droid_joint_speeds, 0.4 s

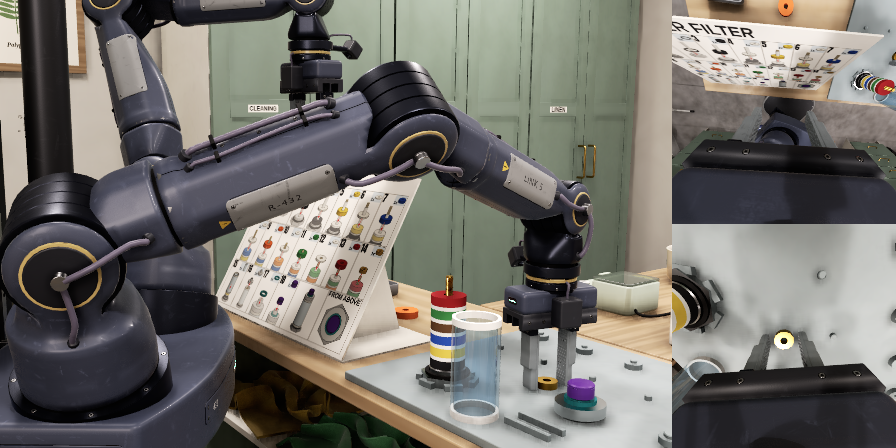R joints -14 74 24 54 -44 70 -66, 587 47 26, 0 0 -100, 94 34 0, 40. L joints -19 -18 -11 108 -23 93 44, 270 300 323, 0 0 -100, 58 -81 0, 62. Torso joints 592. Base. Camera 324 -890 365, -1 99 -15, 100 1 0

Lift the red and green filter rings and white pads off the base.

[-0.07, -0.16, 0.02, -0.05, 0.09, 0.20, 0.09, 0.43, 0.00, 0.00, 0.00, 0.00, 0.00, 0.00, 0.00, 0.43, 0.000, 0.000, 0.000, 0.000]
